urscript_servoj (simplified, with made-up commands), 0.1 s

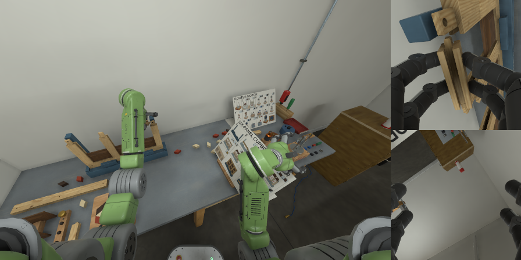R joints -10 -18 41 129 -17 -128 18, 412 -360 413, 44 -81 -40, 83 19 52, 110, tips 18 -63 147, 18 63 147, -18 63 147, -18 -62 147. L joints 6 19 51 57 34 -124 39, 676 299 320, 43 21 -88, -89 -4 -45, 16, tips 19 12 145, 18 -20 145, -18 -11 146, -18 21 145. Torso joints 841. Base. Head 0 45. Camera 114 0 831, 71 0 -71, 0 -100 0
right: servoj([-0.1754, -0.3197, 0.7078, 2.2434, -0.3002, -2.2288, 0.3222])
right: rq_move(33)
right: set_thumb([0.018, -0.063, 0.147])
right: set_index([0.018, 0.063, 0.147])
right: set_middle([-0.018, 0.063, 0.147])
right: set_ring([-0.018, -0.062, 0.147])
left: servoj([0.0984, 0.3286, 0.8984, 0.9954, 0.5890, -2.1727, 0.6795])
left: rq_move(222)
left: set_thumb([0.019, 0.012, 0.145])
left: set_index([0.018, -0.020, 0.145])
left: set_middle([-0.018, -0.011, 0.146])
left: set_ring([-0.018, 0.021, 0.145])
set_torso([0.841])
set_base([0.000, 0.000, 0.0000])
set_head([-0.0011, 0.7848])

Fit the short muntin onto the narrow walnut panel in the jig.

right: servoj([-0.1771, -0.3214, 0.7074, 2.2450, -0.3012, -2.2294, 0.3237])
right: set_thumb([0.018, -0.062, 0.147])
right: set_middle([-0.018, 0.062, 0.146])
left: servoj([0.0888, 0.3501, 0.8667, 0.9781, 0.5470, -2.1506, 0.6600])
left: rq_move(252)
left: set_thumb([0.018, -0.011, 0.132])
left: set_index([0.018, 0.013, 0.128])
left: set_middle([-0.018, 0.024, 0.123])
left: set_ring([-0.018, -0.013, 0.128])
